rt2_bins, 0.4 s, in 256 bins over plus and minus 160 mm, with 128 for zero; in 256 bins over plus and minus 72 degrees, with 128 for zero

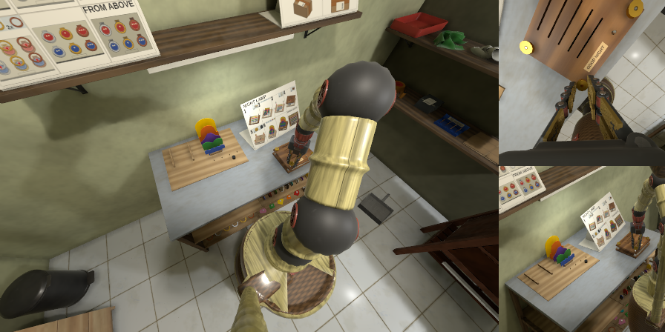R 370 -304 101, 1 0 -100, -80 -61 0, 23. Base. Camera 36 154 874, 47 -26 -85, -49 -87 0

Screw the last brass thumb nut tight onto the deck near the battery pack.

0 128 130 125 128 128 128 255 128 128 128
